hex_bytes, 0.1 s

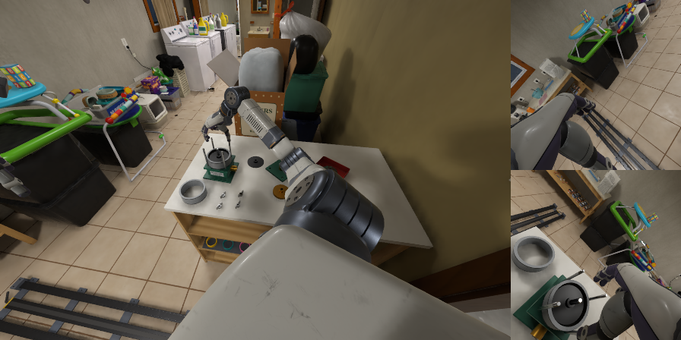R -166 444 629, 1 99 15, -100 0 10, 81, tips 15 -1 124, 23 94 125, 6 95 125, -9 40 67, -21 39 60. L -487 256 225, 0 100 0, 85 0 -52, 96, tips 15 12 123, 21 -106 124, 4 -106 125, -13 -107 122, -28 -104 102. Base. Head -58 46. Camera 661, 0 72 70, 100 0 0

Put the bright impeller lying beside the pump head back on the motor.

84E6F37F78128288966397FD83E8028007C68008007C57FF800800800800800800800800800800800800000800800800800800800800800800800800800800800800800800800800800
